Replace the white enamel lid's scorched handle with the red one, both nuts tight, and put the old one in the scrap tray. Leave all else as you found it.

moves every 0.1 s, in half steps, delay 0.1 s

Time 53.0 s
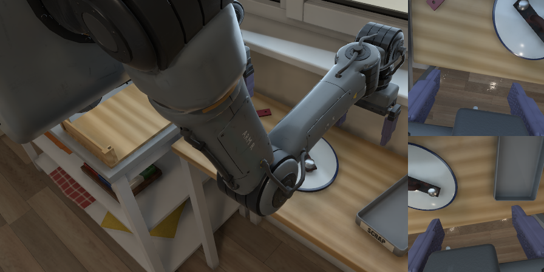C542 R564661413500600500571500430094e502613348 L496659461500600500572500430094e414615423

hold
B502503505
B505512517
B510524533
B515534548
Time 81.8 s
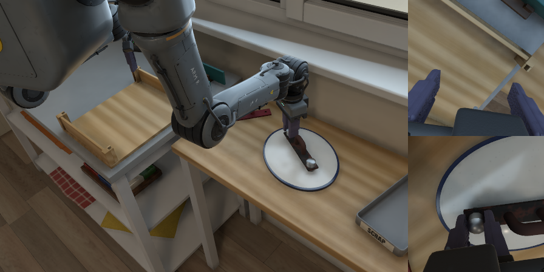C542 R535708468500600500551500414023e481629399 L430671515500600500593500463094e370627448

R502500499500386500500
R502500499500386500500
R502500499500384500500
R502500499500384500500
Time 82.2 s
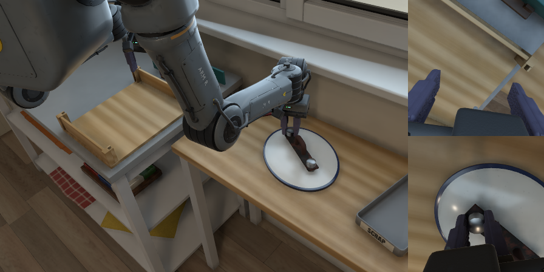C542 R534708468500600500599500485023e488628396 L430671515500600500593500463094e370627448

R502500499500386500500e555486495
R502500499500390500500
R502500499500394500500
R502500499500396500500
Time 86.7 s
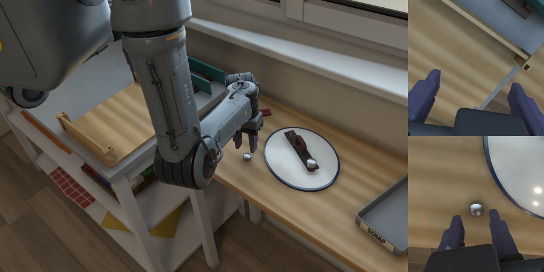C542 R501703456500600501588500452036e470629374 L430671515500600500593500463094e370627448

R520432490498536501500
R533456485498558501500
R542480480500572500500
R546494477500580500500
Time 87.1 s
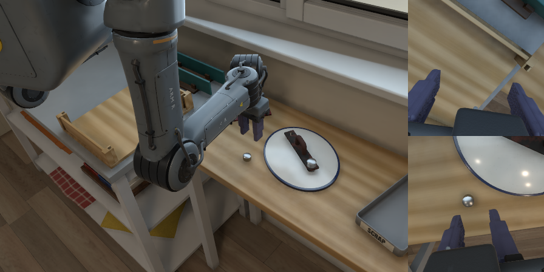C542 R508693453500600500562500421036e463628375 L430671515500600500593500463094e370627448

R548500477500582500500
R546500479500580500500
R546500479500578500500
R546500479500578500500
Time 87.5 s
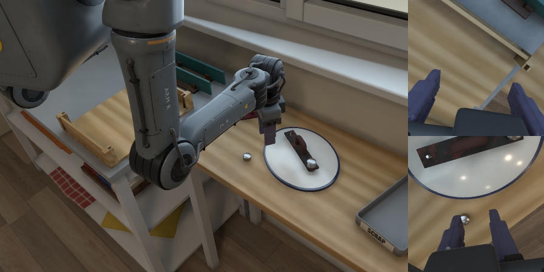C542 R518693448499600501503501400036e461629378 L430671515500600500593500463094e370627448

R546500477498578499500
R546500477498580499500
R546500479500580500500
R546500479500578500500
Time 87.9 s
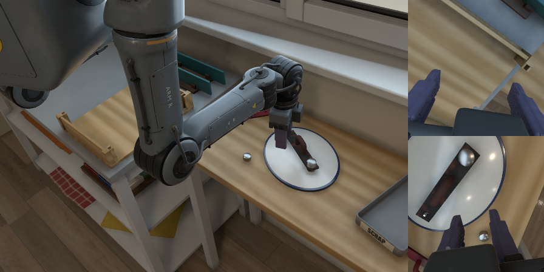C542 R528693443499600500444500417036e463629381 L430671515500600500593500463094e370627448

R546500479499578498500
R546500477499578498500
R546500477500578500500
R542500480500572500500
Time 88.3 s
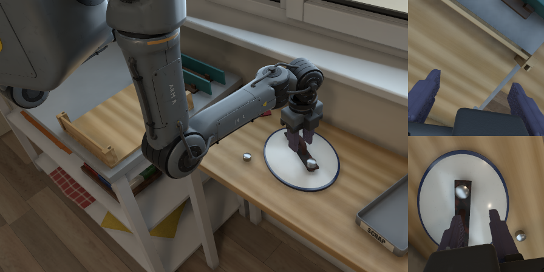C542 R539693438500600501407500464036e467630385 L430671515500600500593500463094e370627448

R537498484498562501500
R522500490498538501500
R507500496499512498500
hold
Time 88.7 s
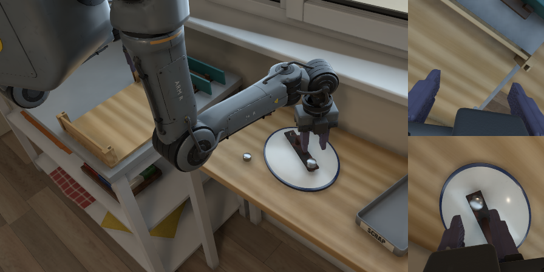C542 R544693436500600500400500494036e470630388 L430671515500600500593500463094e370627448

R498500501
R501504502
R501524502
R498544501
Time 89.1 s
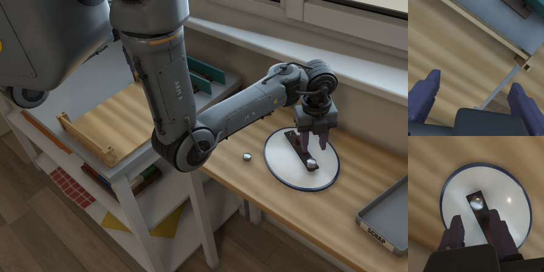C542 R544695436500600500400500494036e470630389 L430671515500600500593500463094e370627448

R496554501e489500520
R498556501
R500546500
R499534502
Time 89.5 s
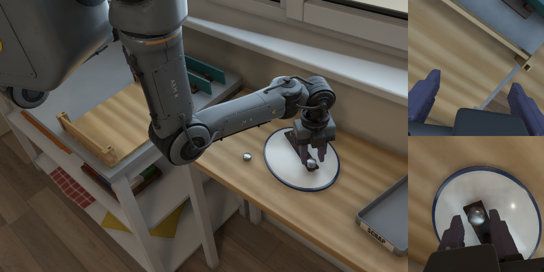C542 R543706436500600500400500494036e468630394 L430671515500600500593500463094e370627448

R500518500
hold
hold
R500500500500500500464
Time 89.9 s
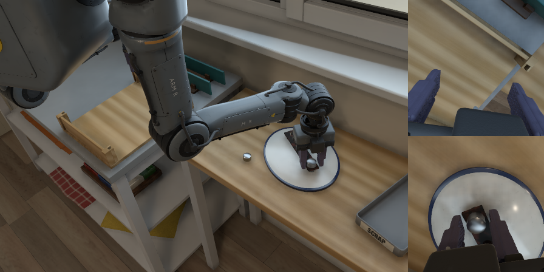C542 R544709436500600500400500494036e468630395 L430671515500600500593500463094e370627448

hold
hold
hold
hold
hold
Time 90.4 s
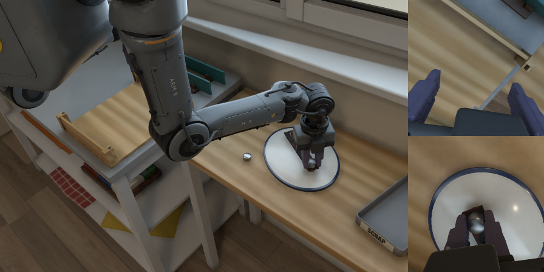C542 R543709436500600500400500494024e468630395 L430671515500600500593500463094e370627448

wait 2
R500502500500486500500
R500502500500468500500
R500504500500440500500
R500504500500420500500
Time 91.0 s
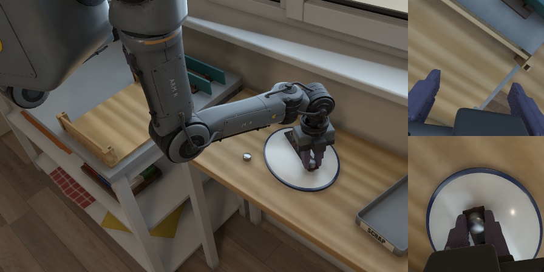C542 R544709436500600500405500469024e468630393 L430671515500600500593500463094e370627448

R500504500500444500500
hold
hold
R500504500500452500500
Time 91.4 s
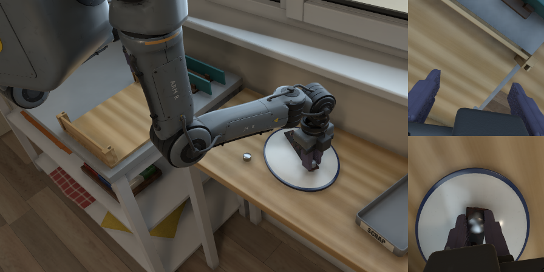C542 R544709436500600500416500447024e469630391 L430671515500600500593500463094e370627448

R500502500500402500500
R500502500500388500500
R500502500500386500500
R500502500500386500500e529498471
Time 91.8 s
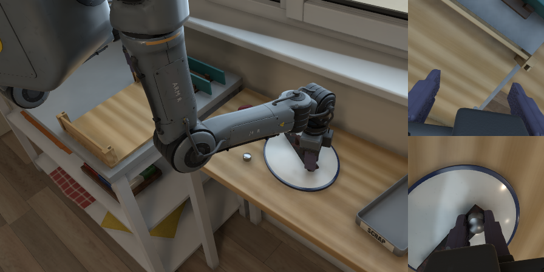C542 R544709436499600500480500402024e472630386 L430671515500600500593500463094e370627448

R500502500499386498500
R499502498499386498500
R499502498500386500500
R499502498500384500500
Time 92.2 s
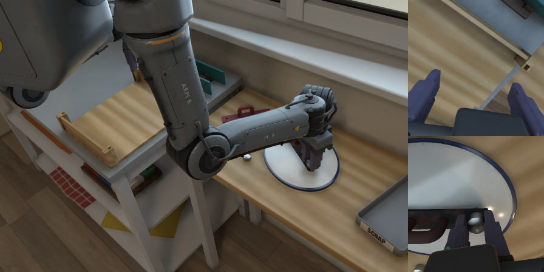C542 R543709436500600500562500421024e480629381 L430671515500600500593500463094e370627448

R499500498500384500500
R501500498500386500500
R501500498500386500500
R502500499500386500500
